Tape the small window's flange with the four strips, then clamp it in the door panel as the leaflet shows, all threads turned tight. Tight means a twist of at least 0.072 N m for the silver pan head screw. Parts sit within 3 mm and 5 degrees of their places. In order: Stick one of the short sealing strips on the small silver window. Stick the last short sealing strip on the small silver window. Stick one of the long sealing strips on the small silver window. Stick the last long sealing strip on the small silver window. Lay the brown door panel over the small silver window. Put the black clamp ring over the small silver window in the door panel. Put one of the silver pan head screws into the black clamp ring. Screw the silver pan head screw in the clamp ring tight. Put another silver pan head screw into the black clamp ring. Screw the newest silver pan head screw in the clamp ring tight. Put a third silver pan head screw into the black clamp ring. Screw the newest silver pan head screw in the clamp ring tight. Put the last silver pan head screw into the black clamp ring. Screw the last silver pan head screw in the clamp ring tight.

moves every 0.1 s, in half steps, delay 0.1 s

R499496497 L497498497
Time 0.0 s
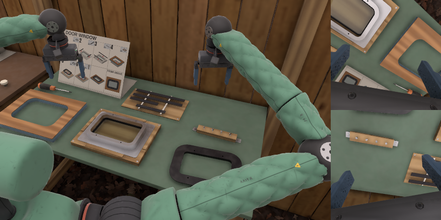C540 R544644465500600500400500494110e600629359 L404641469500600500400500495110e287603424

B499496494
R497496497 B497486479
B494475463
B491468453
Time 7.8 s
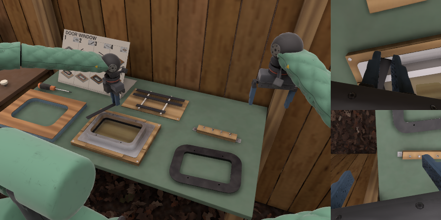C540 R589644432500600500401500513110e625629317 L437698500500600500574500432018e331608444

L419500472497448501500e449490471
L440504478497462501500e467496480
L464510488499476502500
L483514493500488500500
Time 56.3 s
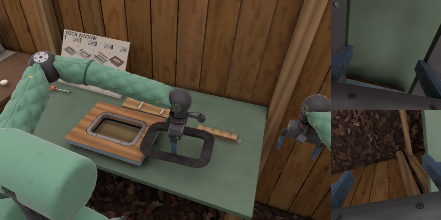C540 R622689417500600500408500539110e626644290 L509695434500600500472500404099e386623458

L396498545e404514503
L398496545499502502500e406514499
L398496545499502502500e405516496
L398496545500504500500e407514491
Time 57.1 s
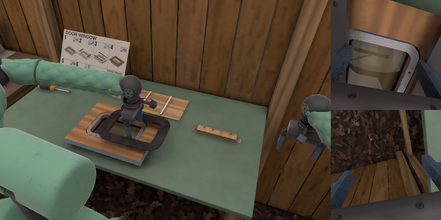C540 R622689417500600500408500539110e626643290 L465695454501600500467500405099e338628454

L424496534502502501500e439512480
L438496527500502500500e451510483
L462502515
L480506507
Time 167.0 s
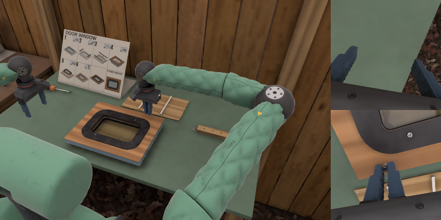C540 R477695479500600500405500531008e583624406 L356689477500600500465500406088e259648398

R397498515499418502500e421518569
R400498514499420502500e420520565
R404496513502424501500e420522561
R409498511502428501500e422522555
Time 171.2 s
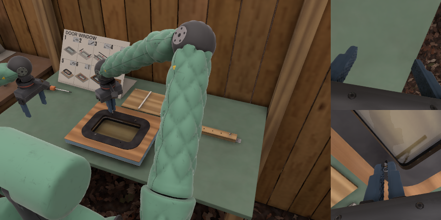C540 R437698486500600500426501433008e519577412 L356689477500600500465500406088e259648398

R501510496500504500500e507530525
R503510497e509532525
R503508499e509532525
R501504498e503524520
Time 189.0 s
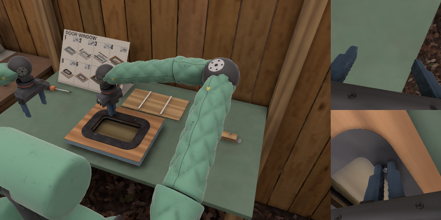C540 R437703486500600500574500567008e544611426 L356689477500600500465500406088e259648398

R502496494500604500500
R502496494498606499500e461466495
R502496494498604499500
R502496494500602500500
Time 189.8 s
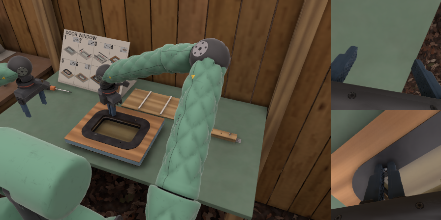C540 R437703486500600500566501425008e531591419 L356689477500600500465500406088e259648398

R500496496500604500500
R501496496500594500510
R501496498500562500509
hold
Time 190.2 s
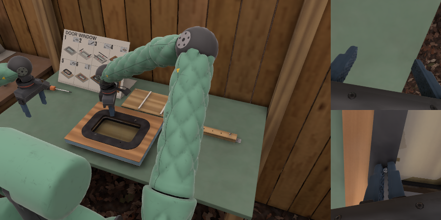C540 R437703486500600500495500400008e521581415 L356689477500600500465500406088e259648398

hold
hold
R501496496
hold
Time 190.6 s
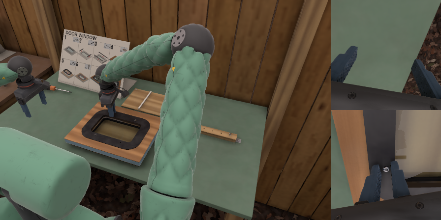C540 R437703486500600500486500401017e519580414 L356689477500600500465500406088e259648398

hold
hold
hold
hold
R503496499500456500500
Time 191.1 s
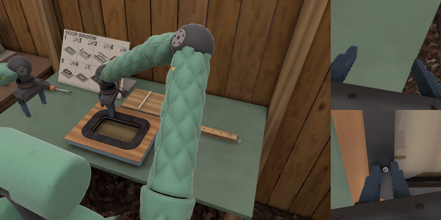C540 R437703486500600500486500401017e519580414 L356689477500600500465500406088e259648398

R503496499500412500500
R505498498500396500500
R503498497500396500500
R501498498500396500500e530556532
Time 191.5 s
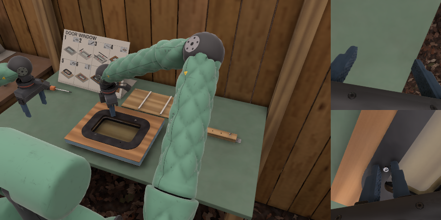C540 R438703486500600500546500411017e528587418 L356689477500600500465500406088e259648398

R499498497500394500500
R500498496500394500500
R503498497500398500500
R503498499500396500500e518554525
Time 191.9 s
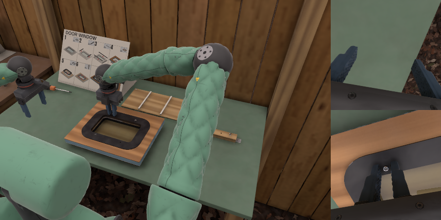C540 R437703485500600500596500472017e536598422 L356689477500600500465500406088e259648398

R503498499500398500500
R501498498500394500500
R501498496500394500500e513550520
R501498496500396500500
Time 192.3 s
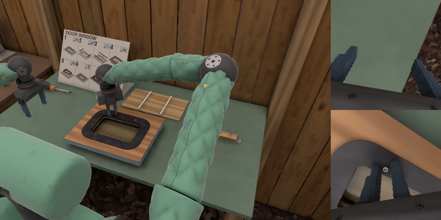C540 R437703486500600500587500549017e542607425 L356689477500600500465500406088e259648398

R501496498500396500500
R501498498500396500500e508546518
R501498496500398500500
R501498496500396500500
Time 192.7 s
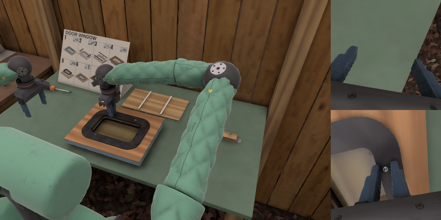C540 R437703486500600500526500596017e546615428 L356689477500600500465500406088e259648398

R501498496500396500500e505542515
R501496498500398500500
R501498498500396500500e499538514
R503498499500396500500
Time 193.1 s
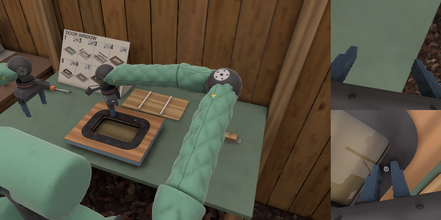C540 R437703486500600500450500586017e549623429 L356689477500600500465500406088e259648398

R501496498500396500500
R501498496500396500500e495532513
R501498496500394500500
R501498496500394500500
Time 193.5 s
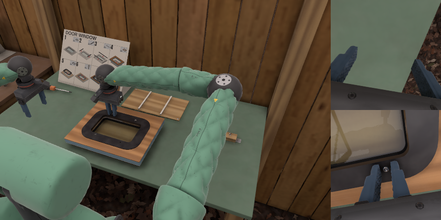C540 R437703486500600500403500524017e550629431 L356689477500600500465500406088e259648398

R503498499500398500500e493532512
R503498499501396498500
R501496498501404498500
R501498498500438500500
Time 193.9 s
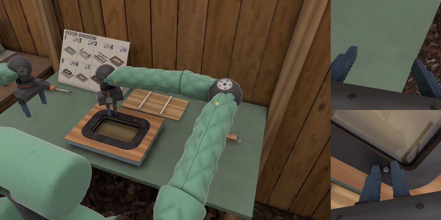C540 R437703486500600501414500449017e552634432 L356689477500600500465500406088e259648398

R501498498500478500500
hold
R501496496500500500483
hold
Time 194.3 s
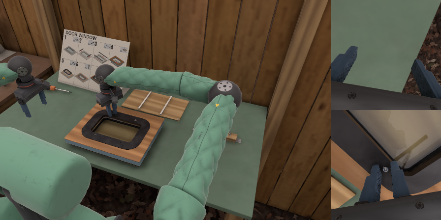C540 R437703486500600500425500434017e552637432 L356689477500600500465500406088e259648398

hold
hold
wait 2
R501496498500544500500e488492504
R501496498500590500500
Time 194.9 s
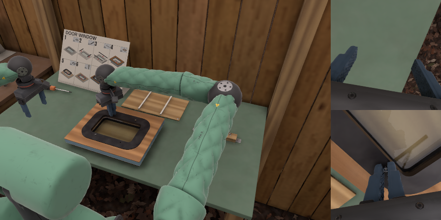C540 R437703486500600500422500437008e552637432 L356689477500600500465500406088e259648398

R501496498500604500500
R501496498502604501500e487482501
R501496498502606501500
R503496499502604501500
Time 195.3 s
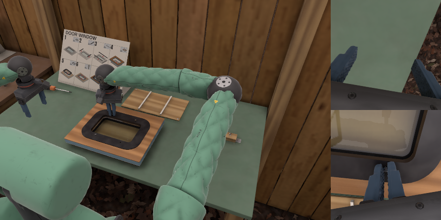C540 R437703486500600500401500511008e551631431 L356689477500600500465500406088e259648398

R503496499500604500500e487484501
R503496499500606500500
R503496499502604501500e483476500
R503496499502602501500
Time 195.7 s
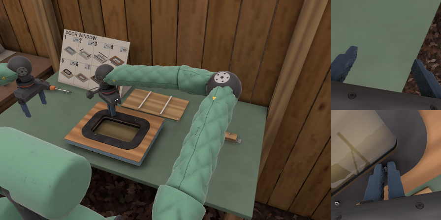C540 R437703486500600500438500579008e549626430 L356689477500600500465500406088e259648398

R503496497502604501500
R503496497500606500500e479472498
R503496497500604500500
R503496497501606498500
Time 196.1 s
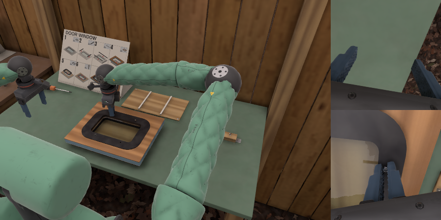C540 R437703486500600500513500599008e547619428 L356689477500600500465500406088e259648398

R503496497501604498500
R503496497500606500500e473470498
R503496497500604500500
R501496496501604498500
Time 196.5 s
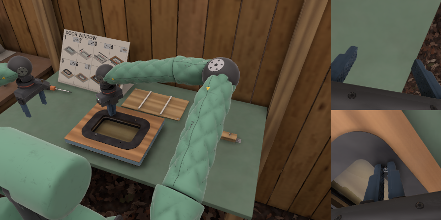C540 R437703486500600500580500560008e544611426 L356689477500600500465500406088e259648398

R501496496501604498500e467468497
R501496496500606500500
R501496496500602500500e464466494
R501496496500604500500
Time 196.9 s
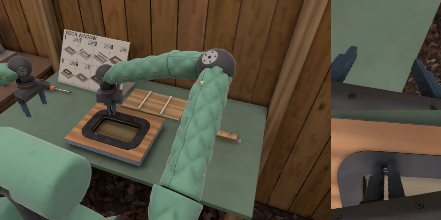C540 R437703486500600500599500485008e539603424 L356689477500600500465500406088e259648398

R501496496500604500500
R501496496500604500500
R501496496500604500500e450462491
R501496496500602500500
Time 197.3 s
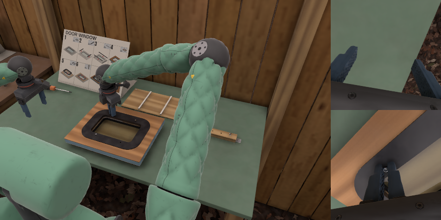C540 R437703486500600500558500419008e532593420 L356689477500600500465500406088e259648398

R501496498500604500500
R501496498500598500510
R501496498500560500509
R501496498500522500500
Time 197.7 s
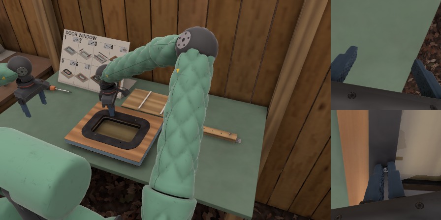C540 R437703486500600500489500401008e522583416 L356689477500600500465500406088e259648398

hold
hold
hold
hold
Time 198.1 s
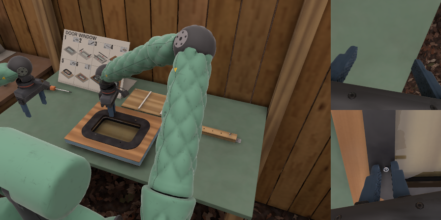C540 R437703486500600500485500401017e520581415 L356689477500600500465500406088e259648398

hold
R501496496500456500500
R501496496500410500500
R504496500500396500500
R503494499502396501500
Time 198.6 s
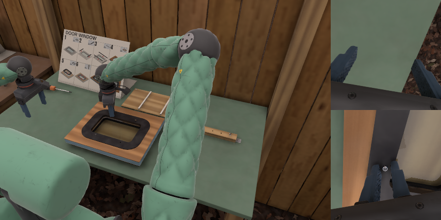C540 R437703485500600500519500402017e526586417 L356689477500600500465500406088e259648398

R499494497502396501500e529554529
R500494496501398498500
R500494496501394498500
R503496499500394500500
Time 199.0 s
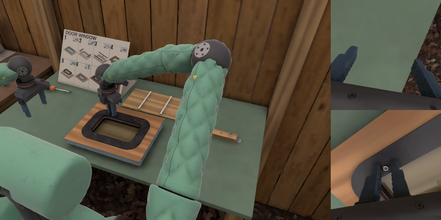C540 R437702485500600500583500444017e535595421 L356689477500600500465500406088e259648398

R503496499500394500500e520556525
R503496499500396500500
R500496496500394500500e513550522
R501498498498394499500
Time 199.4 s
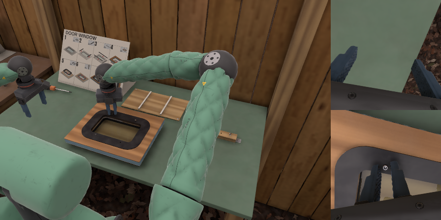C540 R437702486500600501598500521017e541605424 L356689477500600500465500406088e259648398

R501498498500396500500
R501498496500398500500e509546516
R503496497500396500500
R501498498500396500500e504544517
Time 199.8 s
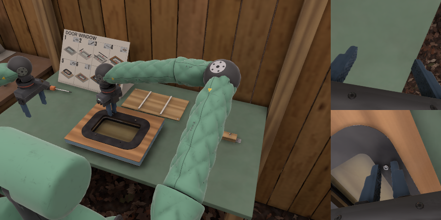C540 R437702486500600500553499585017e546614427 L356689477500600500465500406088e259648398

R501498498500396500500
R501498498500394500500
R503498499500394500500e500538515
R501498496500396500483
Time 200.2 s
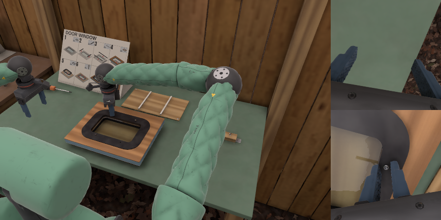C540 R437702486500600501476499597017e549622429 L356689477500600500465500406088e259648398

R501496496500396500500
R501498496499396497500e497536514
R501496498501394498500
R501498498500394500500e496532511
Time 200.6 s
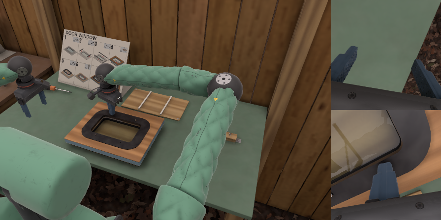C540 R437702486500600500414500551000e550628430 L356689477500600500465500406088e259648398

R503498499500396500500
R503496499500394500500
R501498496498394499500e496530511
R501498496500402500500
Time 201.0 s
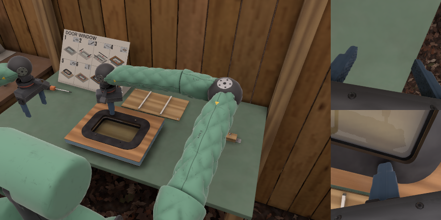C540 R437702486500600501403500474000e552634431 L356689477500600500465500406088e259648398

R501496498500438500500
R501498498500478500500
hold
hold
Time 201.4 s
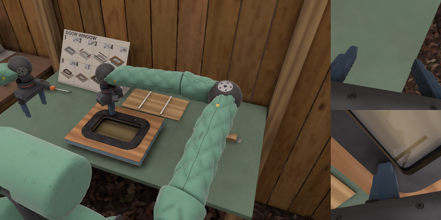C540 R437702486500600500426500432000e552637432 L356689477500600500465500406088e259648398

R503504499
R503510499500508500500
R501510496500544500500
R501512496500584500500e488494504
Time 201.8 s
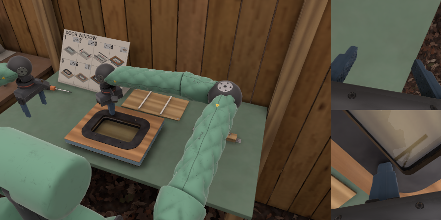C540 R437702486500600500422500438000e552637432 L356689476500600500465500406088e259648398

R501514496500602500500e486488503
R503516497500604500500e485492505
R503516497500606500500e485492505
R503518497497608501500e485494505
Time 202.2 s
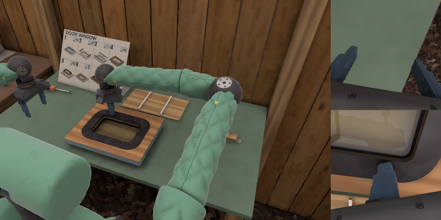C540 R437702486500600501400500508000e551632431 L356689476500600500465500406088e259648398

R503520497499608502500e485494505
R503522497500606500500e485494505
R503524497500606500500e483490504
R503526497500608500500e483492504
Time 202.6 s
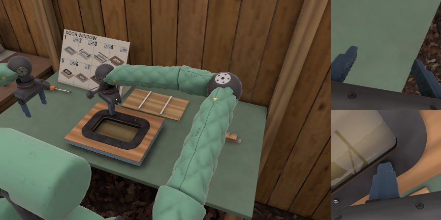C540 R437702486500600501437499577000e550627430 L356689476500600500465500406088e259648398

R503526497498606499500e485494505
R503528497497608501500e483492504
R503528497500608500500e481488503
R503528497500608500500e479488504
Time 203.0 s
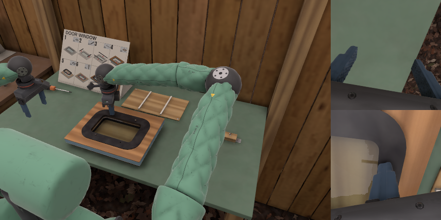C540 R437702486500600501511499599000e548621429 L356689476500600500465500406088e259648398

R503528497500606500500e479486504
R503528497500606500500e477484504
R503528497500606500500e475484503
R503528497500608500500e473482502
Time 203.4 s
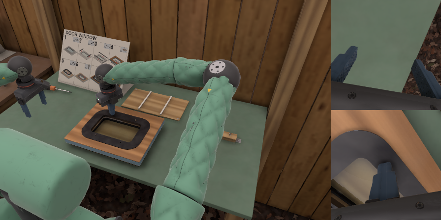C540 R437702486500600501579499561000e545614427 L356689476500600500465500406088e259648398

R501528496499606502500e473482502
R501528496499606502500e471480501
R501528496500608500500e465478501
R501528496498606499500e463476500
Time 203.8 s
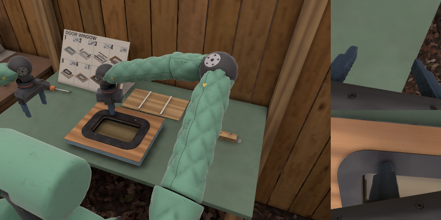C540 R437702486500600501599500487000e541606425 L356689477500600500465500406088e259648398

R501528496500608500500
R501528498500610500500
R501528498500608500500
R501528498500606500500
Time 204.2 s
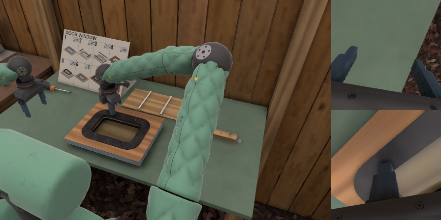C540 R438702485500600500559500419000e535596422 L356689476500600500465500406088e259648398

R500526500502606501500e446468496
R500524500502602501500e444468495
R501514503502564501500e462482498
R502502501500524500500
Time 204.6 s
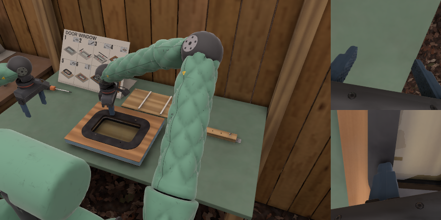C540 R437702485500600500490500400000e526587418 L356689476500600500465500406088e259648398

R502496501
R503492499502502501520
hold
R502492494
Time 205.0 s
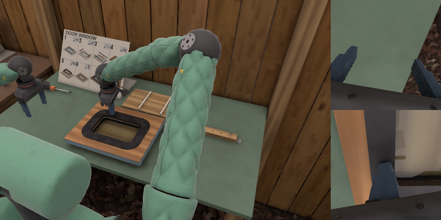C540 R437702486500600500485500401000e525585417 L356689477500600499465499406088e259648398

R501494496
hold
hold
R501498498
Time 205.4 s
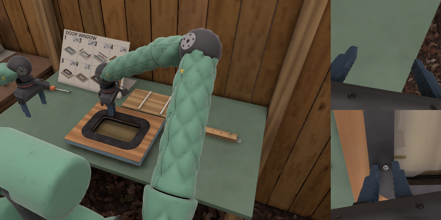C540 R437701486500600500485500401020e525584416 L356689477500600500465500406088e259648398

hold
hold
R501488496
R503480497500498500500
R517478496500492500500
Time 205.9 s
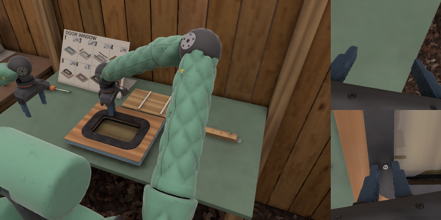C540 R437701485500600500485500401020e525584416 L356689477500600500465500406088e259648398

R535482493500486500500
R565490487500472500500
R592496481500460500500
R608498478500452500500
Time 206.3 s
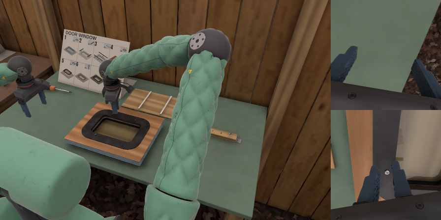C540 R445697484500600500497500400020e533583413 L356689477500600500465500406088e259648398

R608498478500450500500
R606498478500452500500
R608498478500452500500
R608498478501452498500
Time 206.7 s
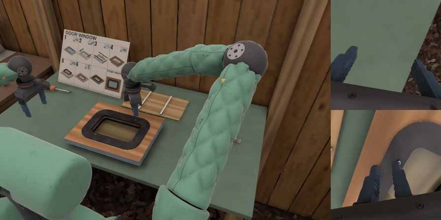C540 R468697480500600500534501406020e557589405 L356689477500600500465500406088e259648398

R608498478499452497500e601564467
R610498479498450499500e607578463
R610500479500450500500e607590459
R608498478500452500500e589576454
